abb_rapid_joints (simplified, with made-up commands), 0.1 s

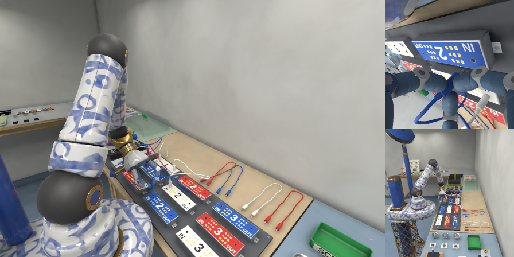R joints -38 33 21 126 -43 69 53, 302 131 77, 15 -69 -71, 81 50 -32, 11, tips 0 -13 132, 13 6 131, -11 7 132. Torso joints 570. Base. Camera 42 -385 538, 62 69 -37, 75 -66 1
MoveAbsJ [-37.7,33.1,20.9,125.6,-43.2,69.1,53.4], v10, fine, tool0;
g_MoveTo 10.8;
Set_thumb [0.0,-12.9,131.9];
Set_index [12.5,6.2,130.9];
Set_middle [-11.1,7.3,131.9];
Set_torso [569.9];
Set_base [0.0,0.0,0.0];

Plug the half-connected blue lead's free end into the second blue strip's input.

MoveAbsJ [-38.0,34.3,20.6,125.7,-43.8,67.8,54.4], v100, fine, tool0;
g_MoveTo 0.0;
Set_thumb [0.0,-8.7,128.9];
Set_index [12.7,6.2,131.3];
Set_middle [-7.2,1.3,127.9];
